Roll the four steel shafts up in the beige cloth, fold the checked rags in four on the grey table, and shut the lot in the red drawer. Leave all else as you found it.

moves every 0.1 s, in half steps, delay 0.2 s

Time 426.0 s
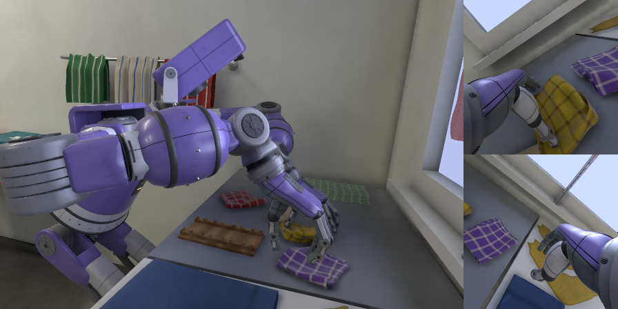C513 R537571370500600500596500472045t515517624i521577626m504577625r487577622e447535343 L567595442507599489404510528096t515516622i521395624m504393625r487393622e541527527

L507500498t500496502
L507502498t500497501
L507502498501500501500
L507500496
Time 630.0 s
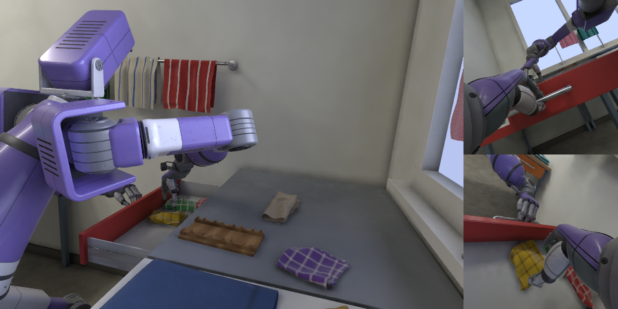C513 R455606507499600500444500583047t515504624i515589625m506544574r490540566e510529432 L419620517564562454438577517000t514455623i521445625m504449623r488452620e324589499

R500494497t500503500i500497500
R501488496500502500500t500508500i500492500
R506478491500506500500t500502500i500497500
R507470487500508500500t500512500i501489500m500500498r500500498
R511458483500512500500t500503500i500496500m499500500r500501500
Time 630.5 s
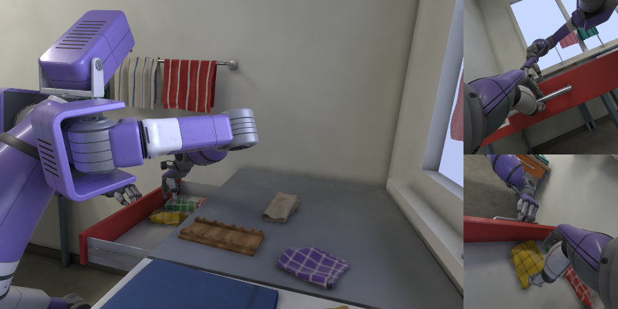C513 R455605506500600500445500583040t515509624i515584625m506544574r490540566e510528431 L419620517564562454438577517000t514455623i521445625m504449623r488452620e324589499

R514448480500514500500t500503500i500496500m500500501r500500501
R515438476500516500500t500501500i500496500m500500501r500500501e506458462
R521428470500518500500t500512498i501487498m500500498r500500498
R529426461499522499500t500499500i499500500m500499500r500500499
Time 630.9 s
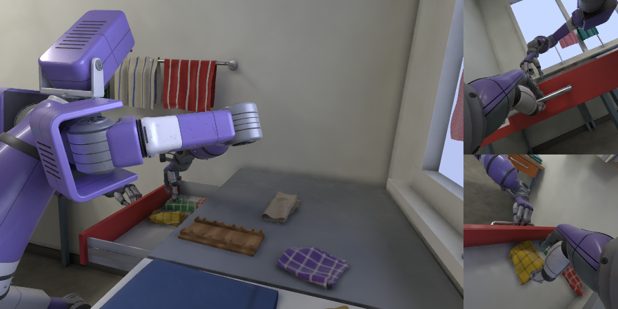C513 R458596503499600500452499588032t515513625i515578625m506544574r490540566e512522424 L419620517564562454438577517000t514455623i521445625m504449623r488452620e324589499

R537430453499524499500t500498500i500505500m500500501r500500501
R549442444500526500500i499508501r500500501
R556458440499526501500t500499500i500503500e514504408
R561474437499526501500e512520404
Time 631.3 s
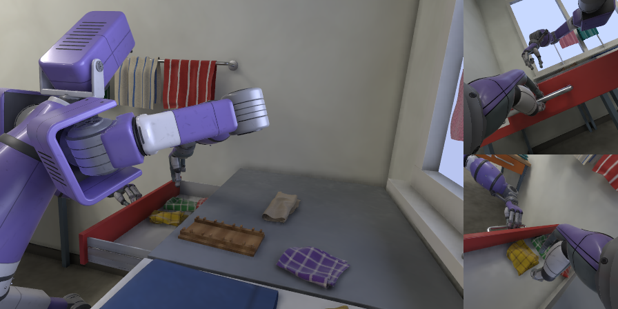C513 R464581494500600501467500594029t515515624i515577625m506543574r490540566e515515409 L419620517564562454438577517000t514455623i521445625m504449623r488452620e324589499

R564486434499524499500e510532401
R567492431499524499500e504542398
R565494432499524499500e495536401
R567496434497524500500
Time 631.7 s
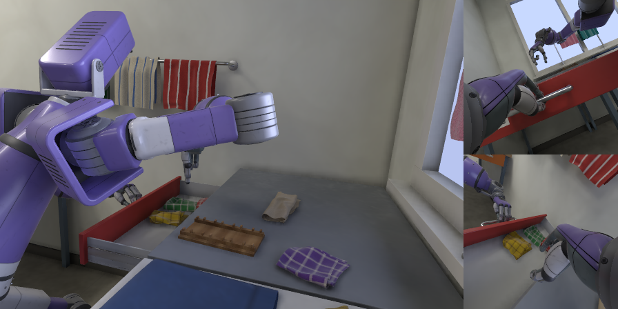C513 R477576481500600501485499599031t515515624i515578625m506544575r490541566e516521388 L419620517564562454438577517000t514455623i521445625m504449623r488452620e324589499

R567494434499524501500
R567494434500522500500
R568494432499524499500
R568496432499524499500
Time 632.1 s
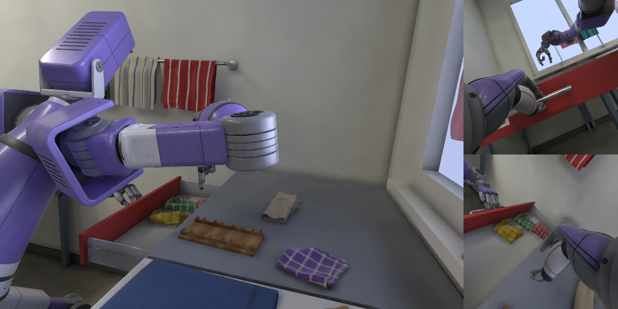C513 R490575467499600501502499600031t515515624i515578625m506544575r490541566e512528368 L419620517564562454438577517000t514455623i521445625m504449623r488452620e324589499

R567498434499522499500
R567498434499522499500
R568500432499522501500
R567502431500520500500
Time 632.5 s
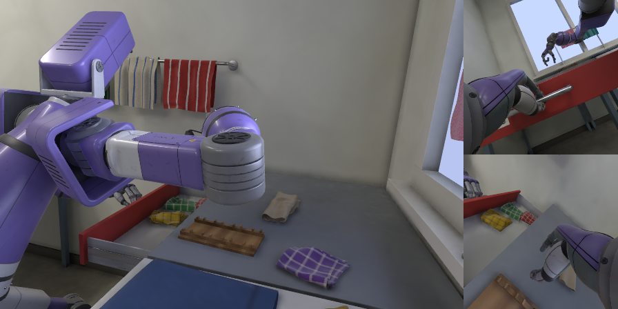C513 R504574453500600501518499598031t515515624i515578625m506544575r490541566e505536353 L419620517564562454438577517000t514455623i521445625m504449623r488452620e324589499

R565502432499520499500
R567502431499520499500
R568504432500520500500
R567506434500518500500
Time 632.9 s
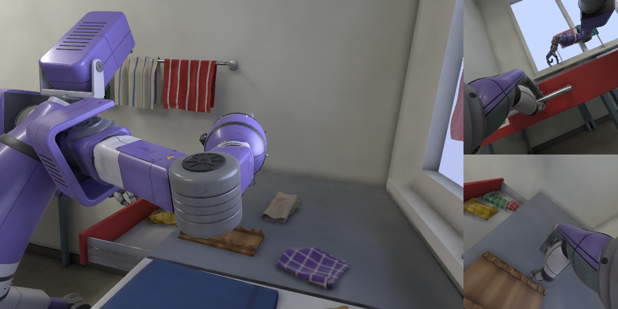C513 R518574439500600500533500595031t515515624i515578625m506544575r490541566e496541343 L419620517564562454438577517000t514455623i521445625m504449623r488452620e324589499

R567506431499518499500
R565506432499518499500
R565506432499518499500
R568506432500518500500
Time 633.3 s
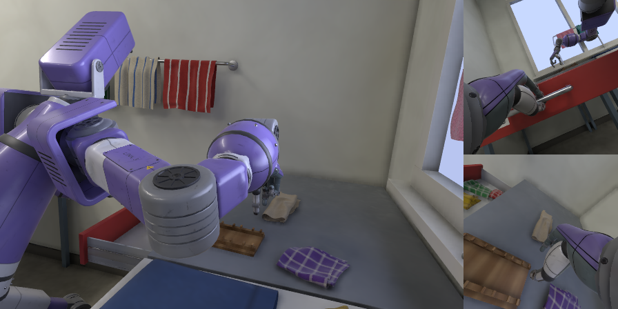C513 R532576425500600500544500590031t515515624i515578625m506544575r490541566e489543337 L419620517564562454438577517000t514455623i521445625m504449623r488452620e324589499

R567506431500518500500e486510492
R563508435500518500500
R558514440499516499500
R549524450499514499500
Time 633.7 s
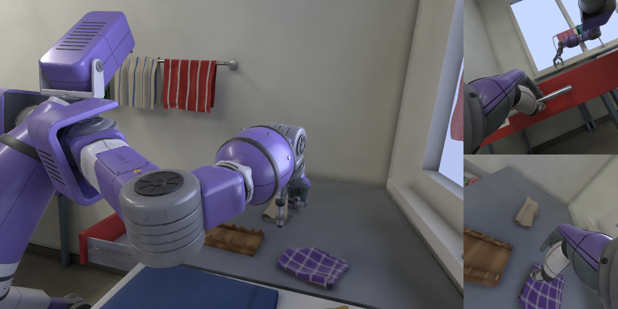C513 R545577411500600501555500583031t515515624i515578625m506544575r490541566e486545335 L419620517564562454438577517000t514455623i521445625m504449623r488452620e324589499

R539526460499510499500
R525530474
R515530484
R507524493
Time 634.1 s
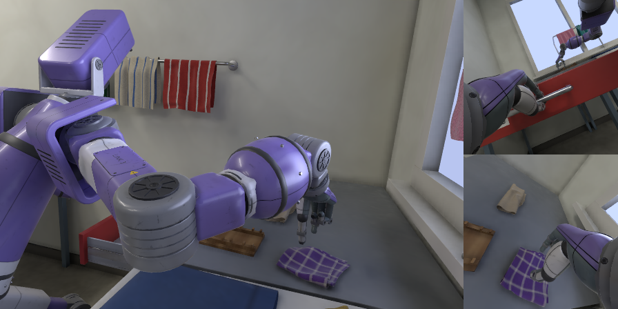C513 R555581401500600500562500578031t515515624i515578625m506544575r490541566e485545334 L419620517564562454438577517000t514455623i521445625m504449623r488452620e324589499

R503516494e500506500
Re500506500
hold
R500498500
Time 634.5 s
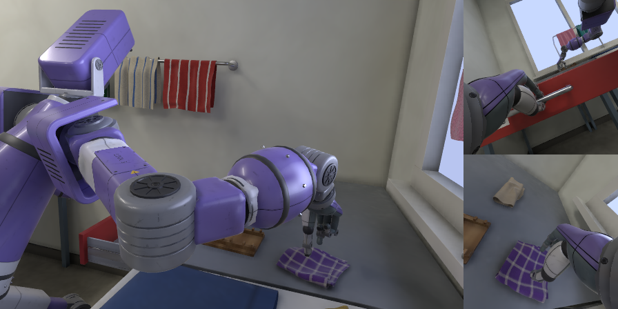C513 R556586400500600500562500578031t515515624i515578625m506544575r490541566e485546334 L419620517564562454438577517000t514454623i521445625m504449623r488452620e323590499

hold
R500502500
R500504500
R500506500
R500508500
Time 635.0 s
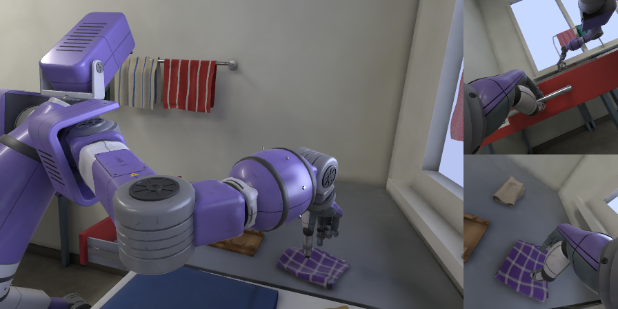C513 R556586400500600500562500578031t515515624i515578625m506544575r490541566e485545334 L419620517564562454438577517000t514455623i521445625m504449623r488452620e323590499

R500512500
R500516500
R499516499
R499516499
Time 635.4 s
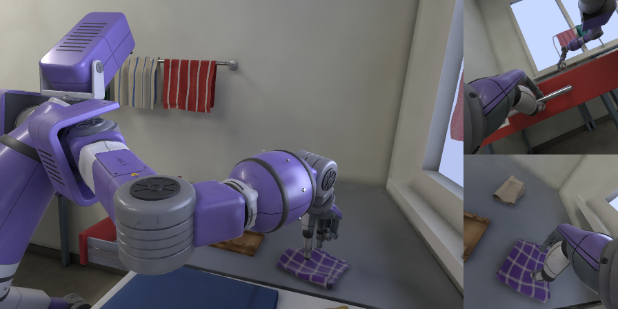C513 R556588400500600500562500578031t515515624i515578625m506544575r490541566e485545334 L419620517564562454438577517000t514455623i521445625m504449623r488452620e323590499

R500516500
R500514500
R500512500
R500512500
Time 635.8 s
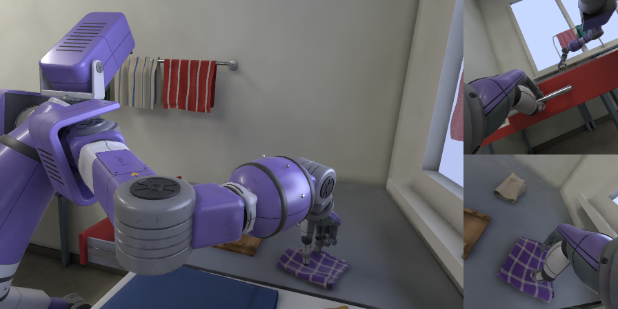C513 R556592400500600500562500578031t515515624i515578625m506544575r490541566e485545334 L419620517564562454438577517000t514455623i521445625m504449623r488452620e323590499

R500512500
R500510500
R500508500
R499508499
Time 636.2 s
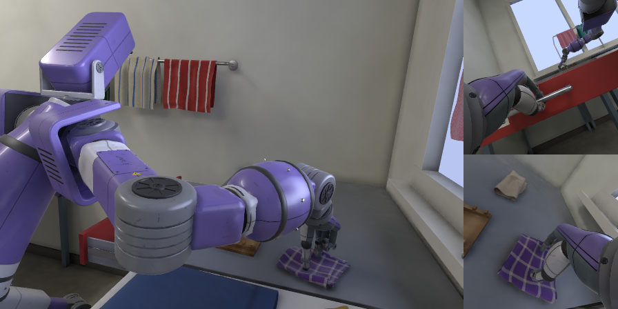C513 R556594400500600500562500578031t515515624i515578625m506544575r490541566e485545334 L419620517564562454438577517000t514455623i521445625m504449623r488452620e323590499

R499506499
R499506499
R500508500
hold
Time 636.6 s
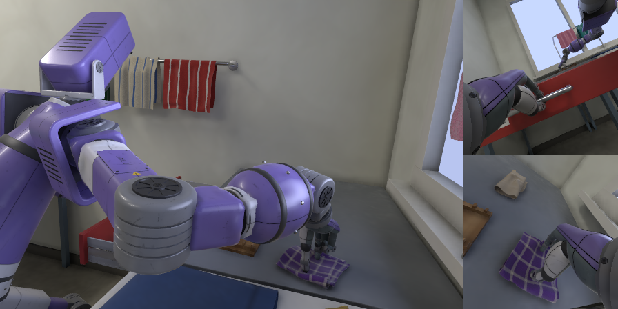C513 R556595400500600500562500578031t515515624i515578625m506544575r490541566e485545334 L419620517564562454438577517000t514455623i521445625m504449623r488452620e323590499

hold
hold
Rt500506500i500495500
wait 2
R500508497t500504500i500495500
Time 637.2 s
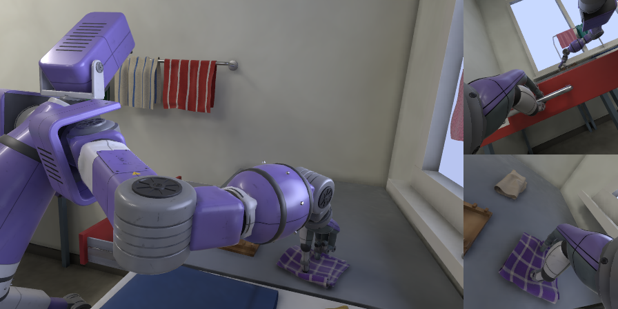C513 R556595400501600500562499578028t515517624i515577625m506544575r490541566e485545334 L419620517564562454438577517000t514455623i521445625m504449623r488452620e323590499

Rt500504500e497510500
Rt500504500
Rt500504500i500495500
Rt500505500
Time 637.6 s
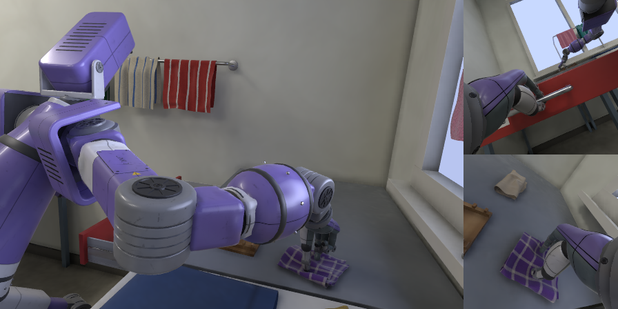C513 R556595400501600500562499578023t515521624i515574625m506544575r490541566e485547334 L419620517564562454438577517000t514455623i521445625m504449623r488452620e324589499

Ri500495500
Rt500505500i501495500
Rt500505500i501494500
Rt500505500
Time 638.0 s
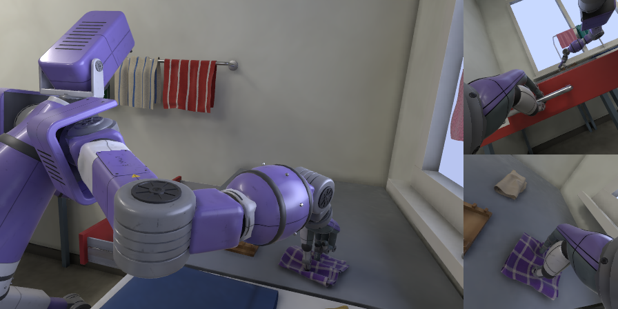C513 R556595400501600501562499578019t515524625i514572625m506544575r490541566e485547334 L419620517564562454438577517000t514455623i521445625m504449623r488452620e324589499

Rt500505500i500494500
Rt500505500i500494500
Rt500505500i500494500
Rt500506500i501493500
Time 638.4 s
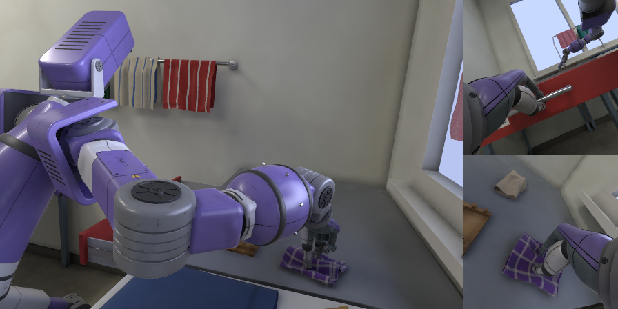C513 R556595400501600501562499578012t515529625i515569626m506544575r490541566e485547334 L419620517564562454438577517000t514455623i521445625m504449623r488452620e324589499

Rt500506499i501492499
Rt500507499i501491499
Rt500506499i501494499
Ri500498500
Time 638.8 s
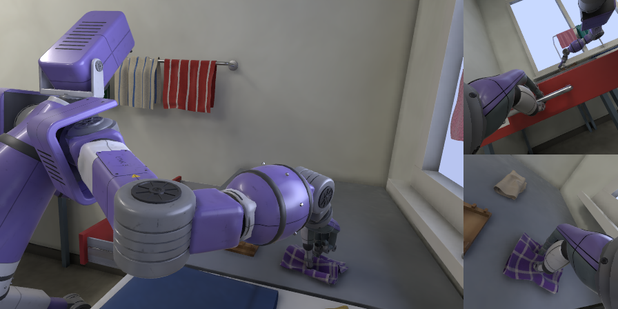C513 R556595400501600501562499578004t515535625i515564626m506544575r490541566e485547334 L419620517564562454438577517000t514455623i521445625m504449623r488452620e324589499

Rt500505500i500498499
Rt500505500
Rt500506499
Ri501496499
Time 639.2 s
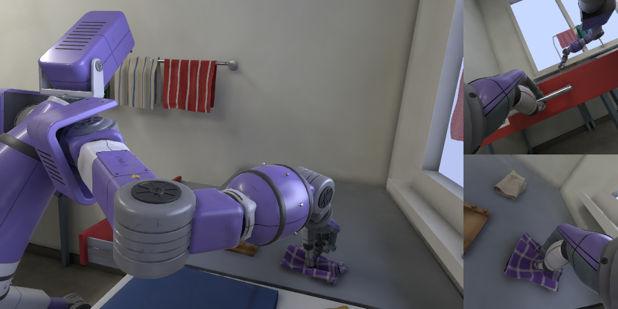C513 R556595400501600501562499578001t515537625i515564626m506544575r490541566e484547334 L419620517564562454438577517000t514455623i521445625m504449623r488452620e324589499

Rt501514495i502486496m500500498r500500499
Rt503524490i504476491m500500497r500500497
Rt504530486i505470487m500500497
Rm500500497r500500497
Rm500500497r500500497
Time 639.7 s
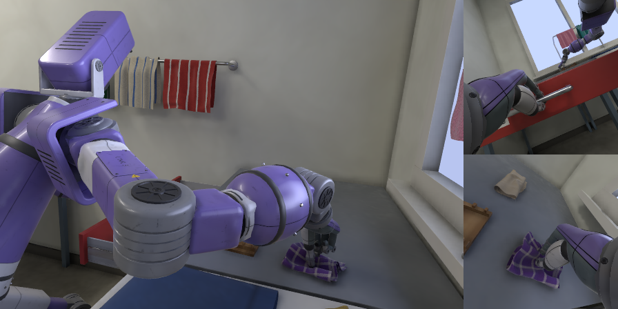C513 R556595400501600500562499578000t514542624i516559625m506544572r490541563e484547334 L419620517564562454438577517000t514455623i521445625m504449623r488452620e324589499

Rt504526487m500500497
Rm500500497r500500497
Ri503475488m500500497
Rm500500497r500501497
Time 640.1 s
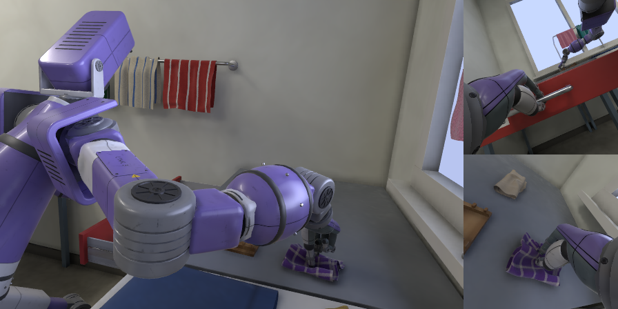C513 R556595400501600500563499578000t515543624i518558625m506544568r490541560e485547334 L419620517564562454438577517000t514455623i521445625m504449623r488452620e324589499

Rm500500497
Rm500500497r500501498
R500506497r500501498
R500504497m500501498
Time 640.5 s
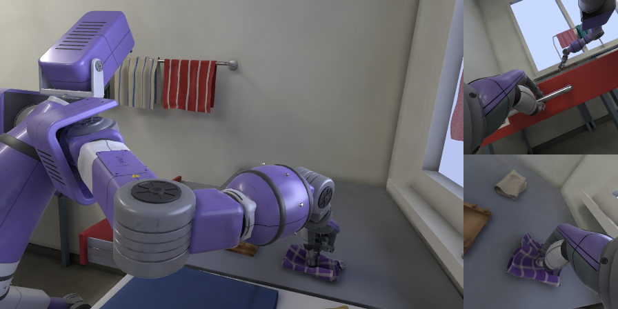C513 R556595400501600500562499578000t514543624i516558625m506544565r490542557e485547334 L419620517564562454438577517000t514455623i521445625m504449623r488452620e324589499

R500500497r500501499
R500496500
R500488500
R500482500
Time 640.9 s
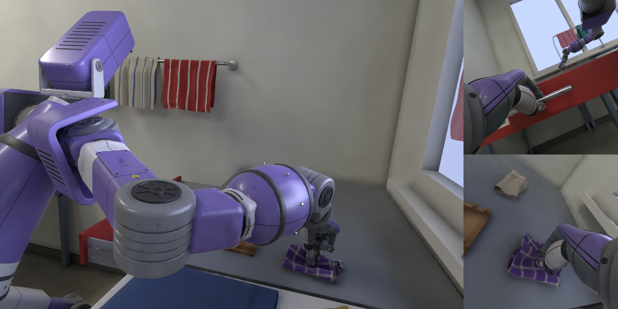C513 R556595400500600500562500578000t514543624i516558625m506545563r490543556e485546334 L419620517564562454438577517000t514455623i521445625m504449623r488452620e324589499

R500476500
R500472500
R499466504
R496464507
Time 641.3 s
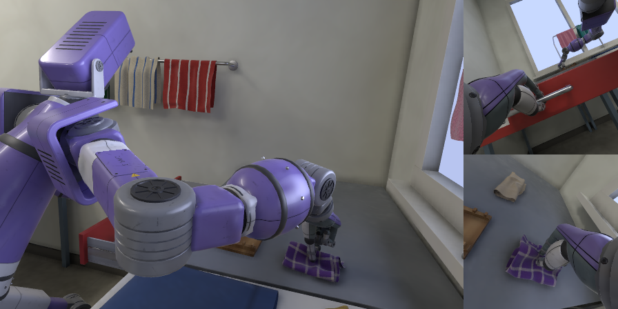C513 R556590400500600500562500578000t513543624i516558625m506545563r490543555e485546334 L419620517564562454438577517000t514455623i521445625m504449623r488452620e324589499

R492464514500498500500
R490464521500496500500
R488466527500494500500
R488468530500492500500
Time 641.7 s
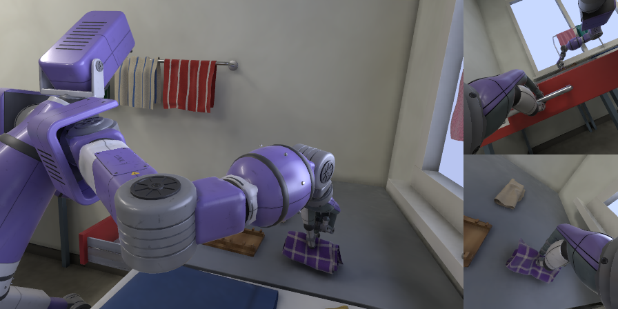C513 R555583403500600500561500579000t513543624i516558625m506545563r490543555e486545335 L419620517564562454438577517000t514455623i521445625m504449623r488452620e324589499

R486472531500492500500
R486474531501492501500
R488478530501494501500
R489480526500496500500
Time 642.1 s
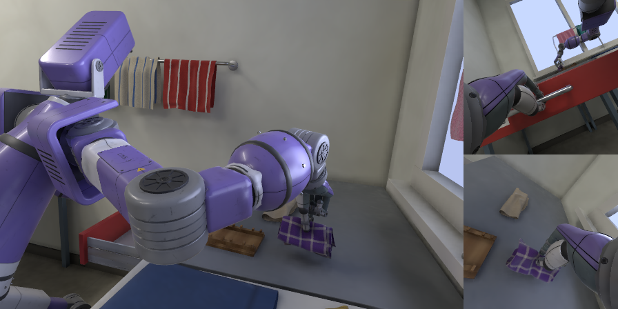C513 R552577409500600500557500582000t513543624i516558625m506545563r490543555e489543337 L419620517564562454438577517000t514455623i521445625m504449623r488452620e324589499

R489482523500496500500
R490486519500496500500
R492488517500496500500
R495490514500496500500
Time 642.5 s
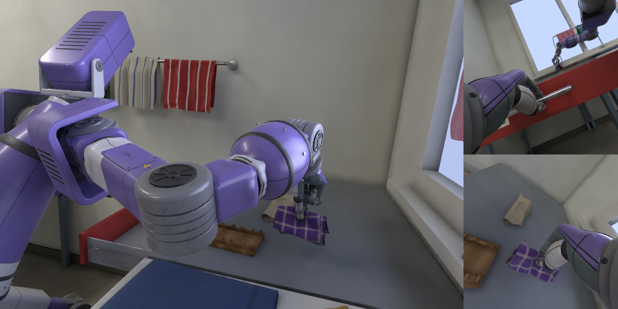C513 R550573414500600500554500584000t514543624i516558625m506545563r490543555e491542338 L419620517564562454438577517000t514455623i521445625m504449623r488452620e324589499

R496492510
R497494506
R497496503
hold
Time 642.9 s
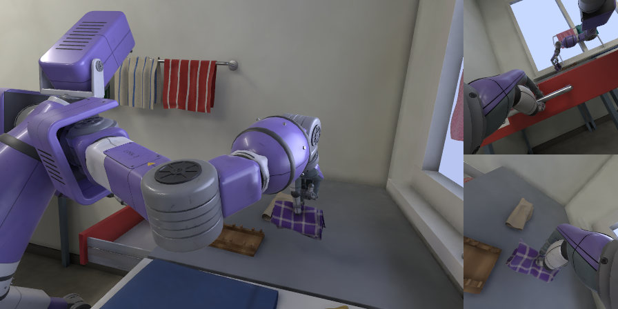C513 R549571416500600500553500585000t514543624i516558625m506545563r490543555e492541339 L419620517564562454438577517000t514455623i521445625m504449623r488452620e324589499

R500500500
Re501510504
hold
hold
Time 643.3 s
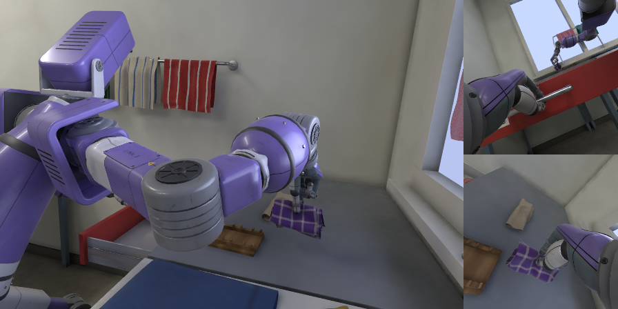C513 R549571417500600500553500585000t514543624i516558625m506545563r490543555e493542340 L419620517564562454438577517000t514455623i521445625m504449623r488452620e324589499

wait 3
R499500501
R496500504500498500500
R492500511
R490498516
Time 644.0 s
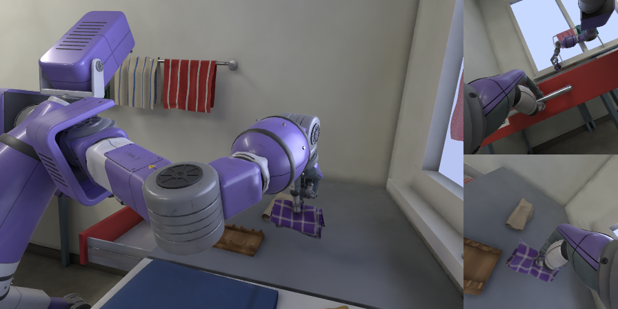C513 R549571417500600500553500585000t514543624i516558625m506545563r490543555e493542340 L419620517564562454438577517000t514455623i521445625m504449623r488452620e324589499

R488498519
R485498524500498500500
R481498529
R478496534500496500500
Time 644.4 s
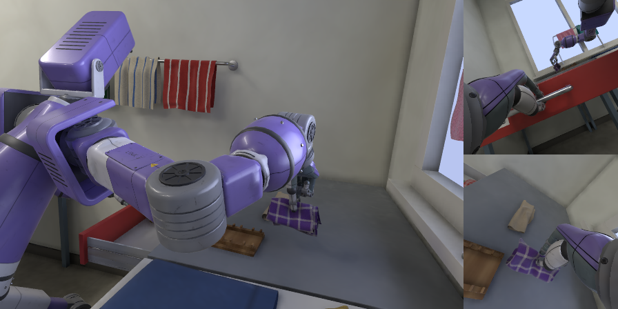C513 R546571420500600500552500585000t514543624i516558625m506545563r490543555e494541341 L419620517564562454438577517000t514455623i521445625m504449623r488452620e324589499

R474496539
R471496544500496500500 Li499507497
R467496549
R467496551500496500500
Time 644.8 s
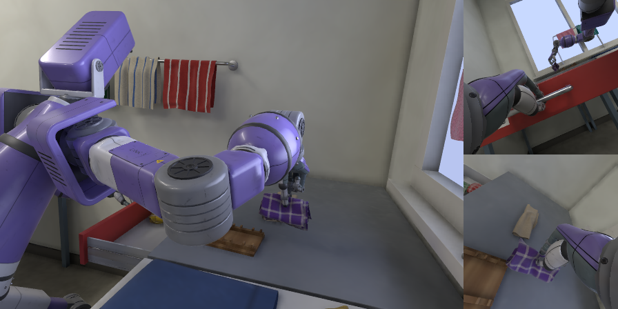C513 R542570428500600500550500586000t514543624i516558625m506545563r490543555e497540344 L419620517564562454438577517000t514455623i521445625m504449623r488452620e324589499

R464496554501496501500
R466496553501496501500
R464496554500496500500
R463496556501496499500
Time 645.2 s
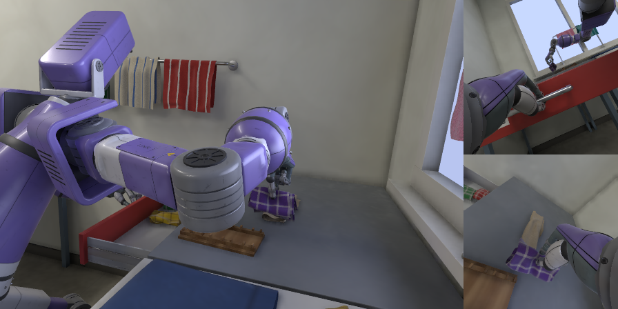C513 R535570438500600500548500588000t514543624i516558625m506545563r490543555e501537349 L419620517564562454438577518000t514455623i521445625m504449623r488452620e324589499

R464496554501496499500
R464496554501494501500
R467496554
R466496553500496500500
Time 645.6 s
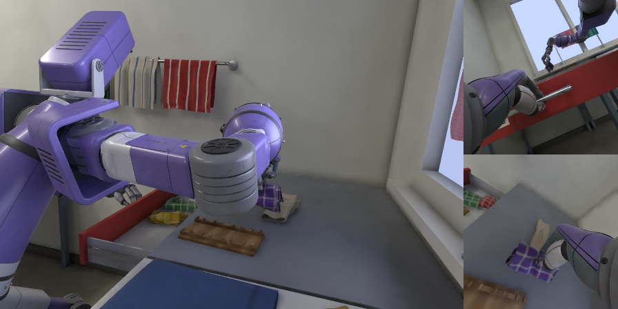C513 R528569450500600500545500589000t514543624i516558625m506545563r490543555e507534356 L419620517564562454438577518000t514455623i521445625m504449623r488452620e324589499

R463496556500496500500
R464496554500496500500e519478549
R464496554501496499500e518476548
R463498553501496499500
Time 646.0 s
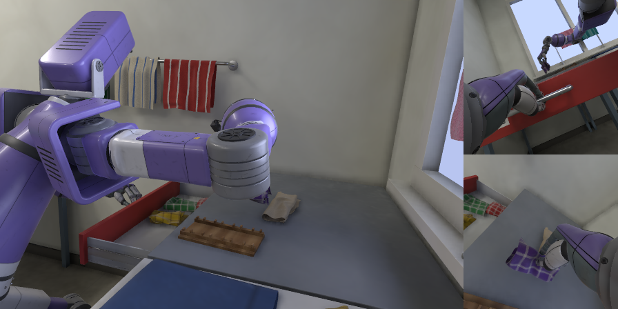C513 R520568461500600500543500590000t514543624i516558625m506545563r490543555e512531366 L419620517564562454438577518000t514455623i521445625m504449623r488452620e324589499

R463500553500496500500
R463500553500496500500
R463502553501496499500 Li500507498
R461502552501496499500
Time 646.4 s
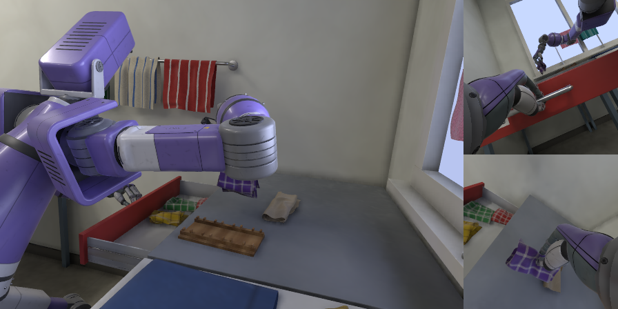C513 R513568473500600500540500592000t514543624i516558625m506545563r490543555e515527378 L419620517564562454438577518000t514455623i521445625m504449623r488452620e324589499

R461502552500496500500
R461502552499496499500e505484564
R460504553500496497500e503482564
R461502554501496499500e498480565
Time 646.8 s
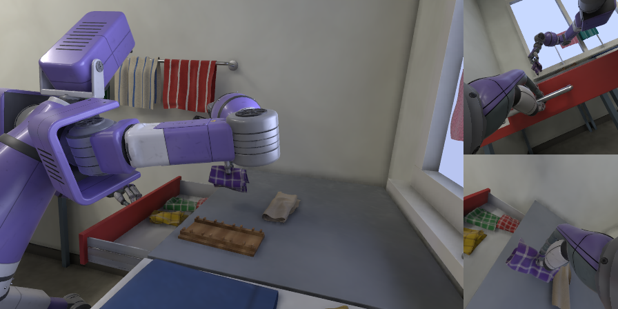C513 R505568484501600500537500593000t514543624i516558625m506545563r490543555e517524390 L419620517564562454438577518000t514455623i521444625m504449623r488452620e324589499

R461504552500496500500
R461502552501496499500
R461504552500496497500
R460504553500496497500 Li499508497
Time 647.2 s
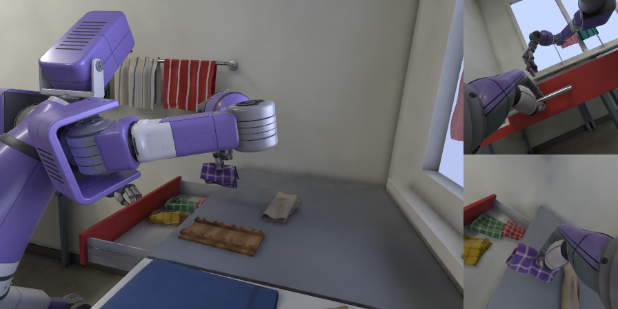C513 R497569495502600499535500594000t514543624i516558625m506545563r490543555e517521403 L419620517564562454438577518000t514455623i521444625m504449623r488452620e324589499

R461504552500496500500
R460502553501496499500
R461502552501496499500e480488561
R461504552500494497500
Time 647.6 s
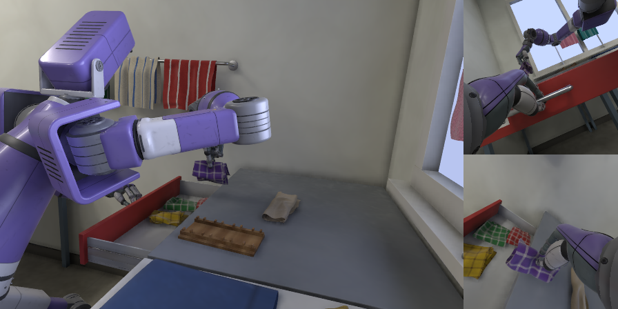C513 R489570506503600499532500595000t514543624i516558625m506545563r490543555e514521417 L419620517564562454438577518000t514455623i521445625m504449623r488452620e324589499

R461506552
R463512550501496499500
R465524547501496499500
R471538539500496497500
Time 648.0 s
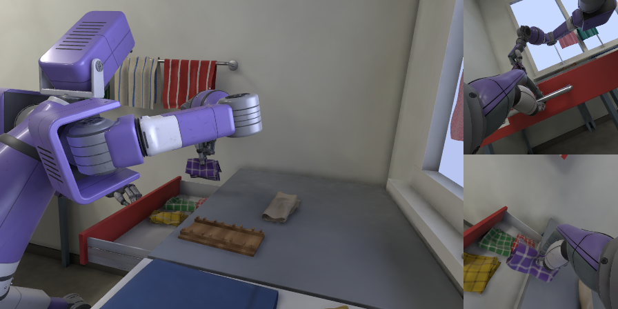C513 R481571517504600499529500596000t514543624i516558625m506545563r490543555e510520429 L419620517564562454438577518000t514455623i521445625m504449623r488452620e324589499

R481552529
R489558520500500497500e488526530
R496564510500500497500e495526517
R499562504500500497500e496524513
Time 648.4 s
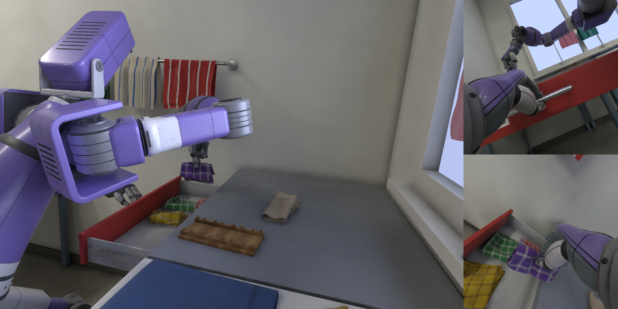C513 R476580524506600498527500596000t514543624i516558625m506545563r490543555e506524437 L419620517564562454438577518000t514455623i521445625m504449623r488452620e324589499

R499558501500500497500e496528513
R499552501
R501548501500500497500
R501544501
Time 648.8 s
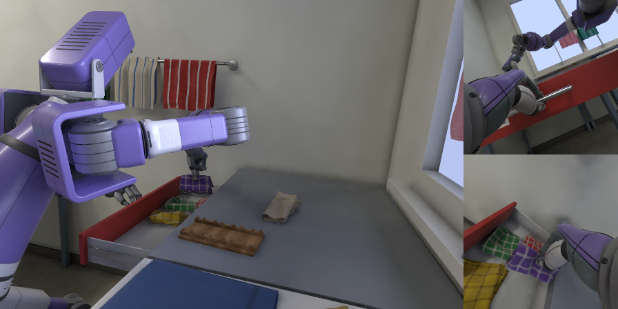C513 R476592525508600498527500596000t514543624i516558625m506545563r490543555e506530440 L419620517564562454438577518000t514455623i521445625m504449623r488452620e324589499

R499538501
R500532500
R500524500500500497500
R500520500
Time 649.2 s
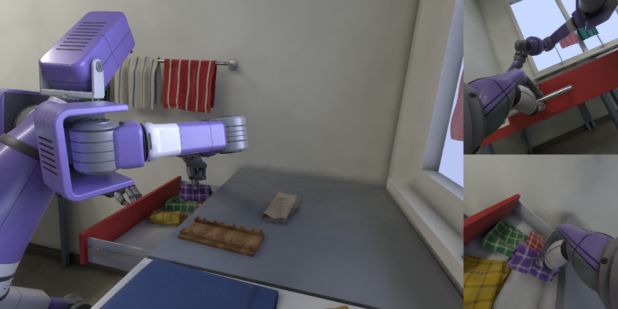C513 R476601526509600498527500596000t514543624i516558625m506545563r490543555e505535441 L419620517564562454438577518000t514455623i521445625m504449623r488452620e324589499

R499514501
R500510500
hold
hold
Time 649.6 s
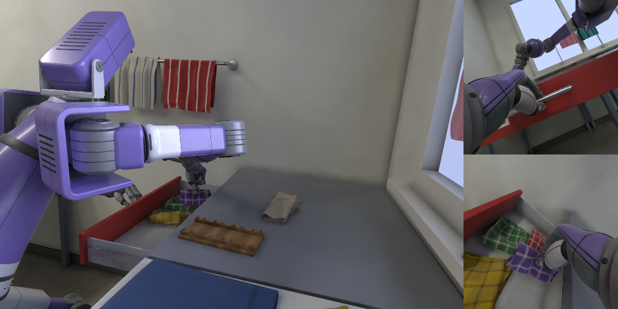C513 R476605526510599497527500596000t514543624i516558625m506545563r490543555e505537442 L419620517564562454438577518000t514455623i521445625m504449623r488452620e324589499

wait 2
R503502500
R503504500
R504508499499500499500
R504510496
